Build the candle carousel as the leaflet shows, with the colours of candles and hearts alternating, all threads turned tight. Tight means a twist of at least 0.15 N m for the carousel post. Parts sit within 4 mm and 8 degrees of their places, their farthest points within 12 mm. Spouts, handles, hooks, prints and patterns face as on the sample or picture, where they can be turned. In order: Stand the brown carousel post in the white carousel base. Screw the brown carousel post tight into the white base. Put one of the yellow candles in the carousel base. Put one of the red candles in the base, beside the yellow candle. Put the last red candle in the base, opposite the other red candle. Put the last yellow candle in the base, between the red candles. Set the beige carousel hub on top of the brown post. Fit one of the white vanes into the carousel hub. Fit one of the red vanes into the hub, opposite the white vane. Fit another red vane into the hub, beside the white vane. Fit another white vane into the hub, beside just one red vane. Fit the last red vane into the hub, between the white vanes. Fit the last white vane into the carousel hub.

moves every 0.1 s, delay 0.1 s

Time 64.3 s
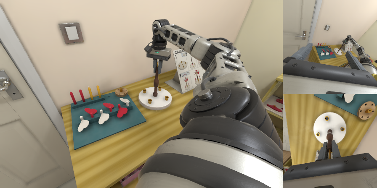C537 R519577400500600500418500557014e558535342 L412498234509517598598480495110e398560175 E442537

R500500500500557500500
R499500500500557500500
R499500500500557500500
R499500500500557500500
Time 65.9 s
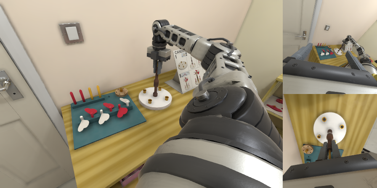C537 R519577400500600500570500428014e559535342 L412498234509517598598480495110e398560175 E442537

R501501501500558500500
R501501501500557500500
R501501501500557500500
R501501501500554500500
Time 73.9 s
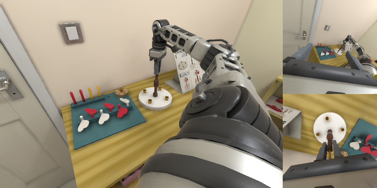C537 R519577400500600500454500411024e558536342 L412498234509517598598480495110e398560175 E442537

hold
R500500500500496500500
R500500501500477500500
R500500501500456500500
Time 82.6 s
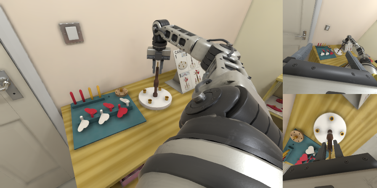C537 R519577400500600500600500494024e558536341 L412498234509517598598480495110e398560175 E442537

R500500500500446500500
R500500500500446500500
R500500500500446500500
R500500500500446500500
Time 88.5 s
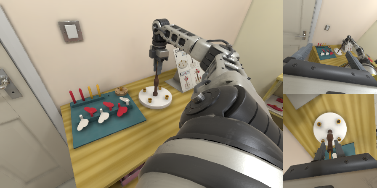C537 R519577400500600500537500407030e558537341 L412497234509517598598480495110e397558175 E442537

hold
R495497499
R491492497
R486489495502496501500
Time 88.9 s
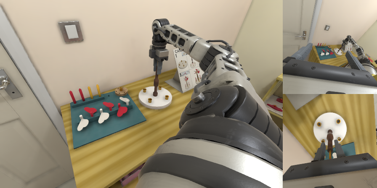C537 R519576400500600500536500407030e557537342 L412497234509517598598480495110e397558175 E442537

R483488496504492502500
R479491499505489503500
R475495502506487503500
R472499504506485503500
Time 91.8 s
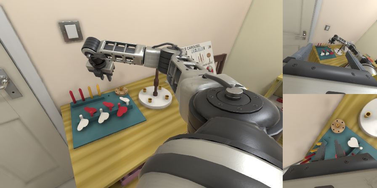C537 R450581391498586551599510487030e522539349 L412496234509517598598480495110e397558175 E442537

R476493492511488495500e485488499
R480493493510489496500e488487500
R486494495508492496500e491491499
R490495497505494497500e493495499
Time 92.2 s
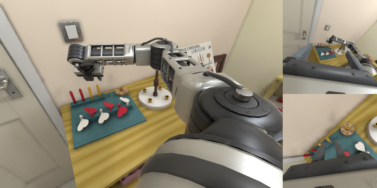C537 R439579387493576564600503507030e515534348 L412497234509517598598480495110e397559175 E442537

R495498499503497499500e497497499
hold
R500500500500500500500
hold
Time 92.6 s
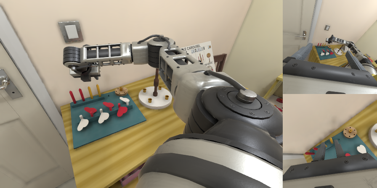C537 R437577386491573568599500513030e514533348 L412497234509517598598480495110e397558175 E442537

hold
R499506503
R499514507
R498523513
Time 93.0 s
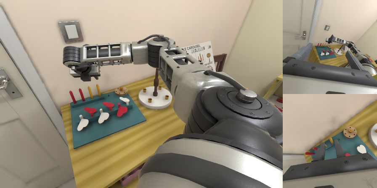C537 R437578387491573568599500513030e513533348 L412497234509517598598480495110e397558175 E442537

R498529517
R498530517
R499527515
R498521511
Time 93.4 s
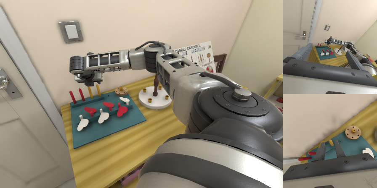C537 R436589393492573567599500512030e511537347 L412497234509517598598480495110e397558175 E442537

R499516509
R499513507
R499511506
R499507504
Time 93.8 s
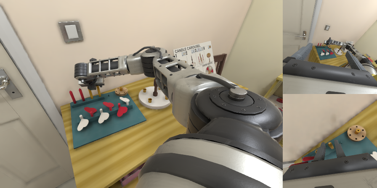C537 R435597397491573568599500512030e509541347 L412497234509517598598480495110e397558175 E442537

hold
hold
R501500500500500500480
hold
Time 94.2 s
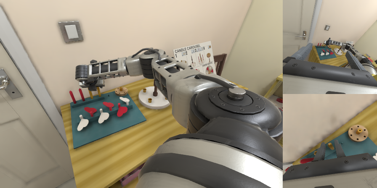C537 R435599398491573568599500513030e508541346 L412497234509517598598480495110e397558175 E442537

R500500500
hold
hold
R500500500500500500497
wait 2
R500492500
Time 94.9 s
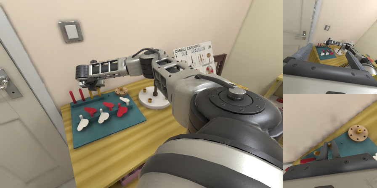C537 R435599398491573568599500513012e508541346 L412497234509517598598480495110e397558175 E442537

R500484500
R500475500
R501472500500499500500
R504471501500497500500
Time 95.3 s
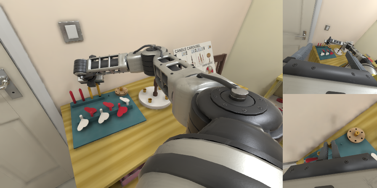C537 R435591398491573568599500513012e509539347 L412497234509517598598480495110e397558175 E442537

R509472502500495500500
R518473504500493500500e528486505
R526474506500492500500
R535476508500491500500
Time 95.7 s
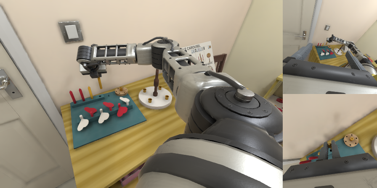C537 R441579399486573567598500521012e517534348 L412497234509517598598480495110e397559175 E442537

R541477509500489500500
R546479511500489500500
R548481511500489500500
R548484510500489500500
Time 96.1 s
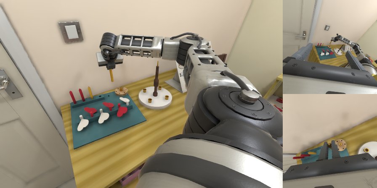C537 R458570404476573564593500536012e538532348 L412497234509517598598480495110e397559175 E442537

R549485510500489499500
R550485511500489500500
R549487511500489500500
R548489510500490500500
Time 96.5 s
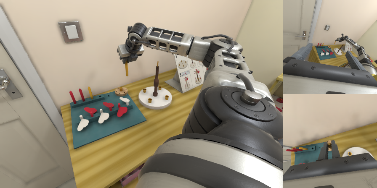C537 R479564408465573559586500550012e558532341 L412497234509517598598480495110e397559175 E442537

R546491510500490499500
R544493509500490500500e523506483
R541496509500491500500e518507485
R538500508500492500500e515507487
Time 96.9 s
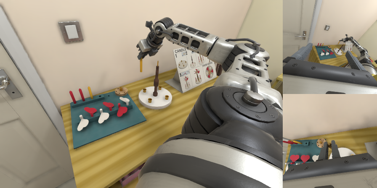C537 R499560412457573553578500562012e571534334 L412497234509517598598480495110e397558175 E442537

R536504508500492499500e511506490
R534509507500492499500e510504491
R532513506500493500500e509505491
R528516506501493500500e507504493
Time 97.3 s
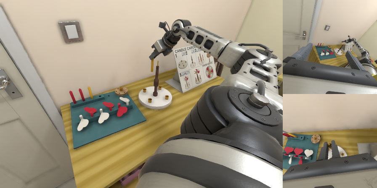C537 R514562415452573548570500571012e577536329 L412497234509517598598480495110e397558175 E442537

R524519505501493500500
R519523504500493499500
R516527503500494499500
R511530502500494500500
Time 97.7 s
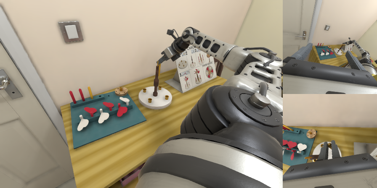C537 R523571417447573543563500578012e579538327 L412497234509517598598480495110e397559175 E442537

R509531501500493500500
R505527500500494500500
R502521500500496500500
R501512500
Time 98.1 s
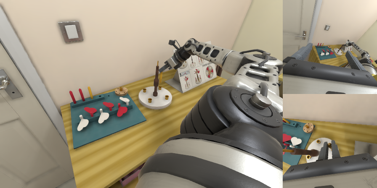C537 R526583417443573538556500583012e578539327 L412497234509517598598480495110e397559175 E442537

R500504500500499499500
hold
hold
R500505500
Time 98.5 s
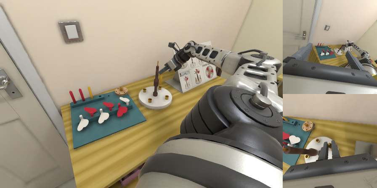C537 R526585418443573538555500584012e578539328 L412497234509517598598480495110e397559175 E442537

R500510500
R500512500
R499510499
R499510499e499506501
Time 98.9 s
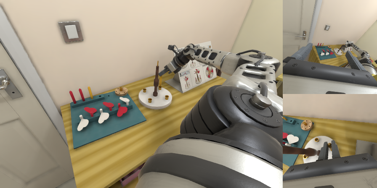C537 R526589417443573537555500584012e577539328 L412497234509517598598480495110e397559175 E442537

R500510500e499505500
R501510500
R500512500
R500513500
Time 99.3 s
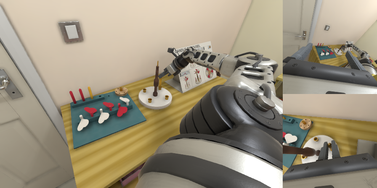C537 R526592418443573538555499584012e577541328 L412497234509517598598480495110e397559175 E442537

R500513500
R500510500
hold
hold
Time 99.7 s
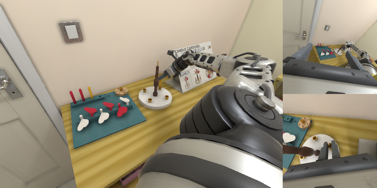C537 R526595418443573538555499584012e577541329 L412497234509517598598480495110e397559175 E442537

R500503501
R500502501499500500519
R500501500
R500501500500500500500
hold
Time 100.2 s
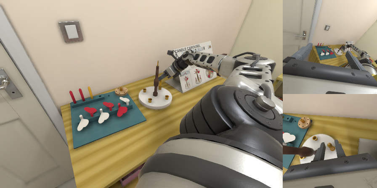C537 R526595417443573537555500584031e576541329 L412497234509517598598480495110e397558175 E442537

R501498500
R503492499
R505485497
R508477494
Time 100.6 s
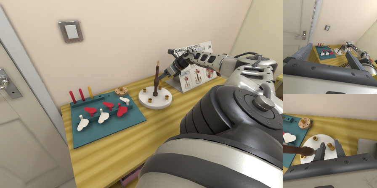C537 R527593417443573537555500584031e577541328 L412497234509517598598480495110e397558175 E442537

R509470493
R510465492500501500500
R509462491500502500500e510499489
R506462490500503500500e509500489
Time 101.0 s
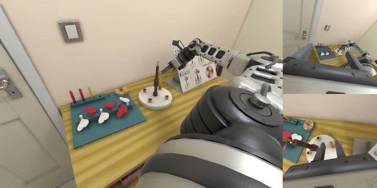C537 R531580414444573538556500583031e581539324 L412497234509517598598480495110e397558175 E442537

R503464490
R499467490500502500500
R495470490500502500500
R490473489500502500500
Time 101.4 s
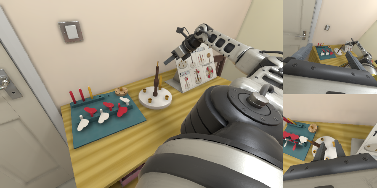C537 R532565410445573540559499581031e584539321 L412497234509517598598480495110e397559175 E442537

R486476489
R482480488499502500500
R478483488e498501502
R473486488500502500500e497500504
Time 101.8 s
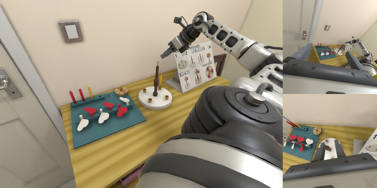C537 R525555405447574542561500579031e585537320 L412497234509517598598480495110e397559175 E442537

R469489488500502501500
R466493488500502500500
R465495488500502500500
R461499488500502500500
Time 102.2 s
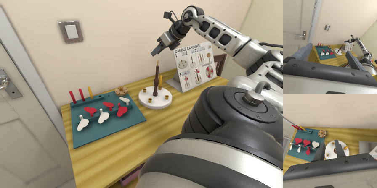C537 R512551400448574543564499577031e583536322 L412497234509517598598480495110e397558175 E442537

R456502488500503501500
R452505488500503501500
R451507488500503500500
R450509488500503500500
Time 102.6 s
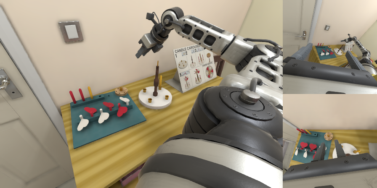C537 R493552394449573545567500575031e578533328 L412497234509517598598480495110e397558175 E442537

R448511488500503500500
R448513488500504500500
R447514489500504500500
R448515489500503500500
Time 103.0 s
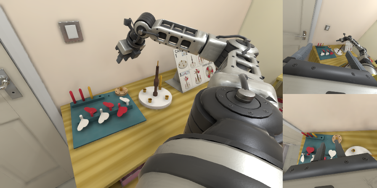C537 R472556389452573548571500571031e566532337 L412497234509517598598480495110e397558175 E442537

R448516490500503500500
R448518491500504500500e455500517 Le500500501
R448519492500504501500
R450520493500503501500
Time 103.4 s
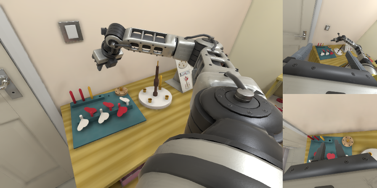C537 R449564385455573550574500567031e547533346 L412497234509517598598480495110e397558175 E442537

R453524493500503500500
R458524496500503500500
R463524497500503500500
R468525500501503500500
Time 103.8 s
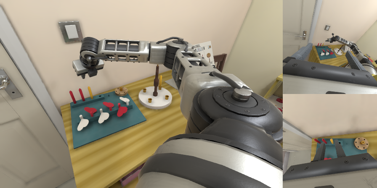C537 R430574383457574552577500564031e528535349 L412497234509517598598480495110e397558175 E442537

R471526501501502500500
R478523502500501500500
R486518502500501501500
R494510502500501501500
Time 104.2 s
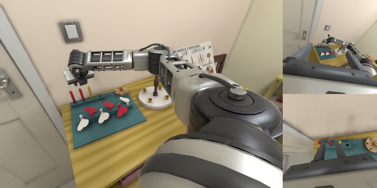C537 R419584383459573554579499561031e514539348 L412497234509517598598480495110e397558175 E442537

R498503501
hold
hold
R497505501
R495511503
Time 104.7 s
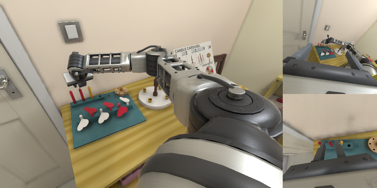C537 R418585384459573554579500561031e512540347 L412497234509517598598480495110e397558175 E442537

R493518504
R493521506
R494520506
R495517505
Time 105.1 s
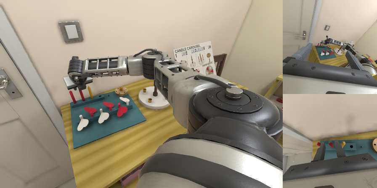C537 R415592385459573554579500561031e509543346 L412497234509517598598480495110e397558175 E442537

R497513505
R497511503e496502498
R499506502e498500499
Re499499500
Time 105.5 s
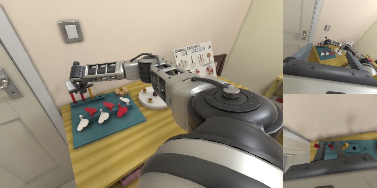C537 R414598387459573554579500561031e506546345 L412497234509517598598480495110e397559175 E442537

hold
R500500500500500500478
hold
hold
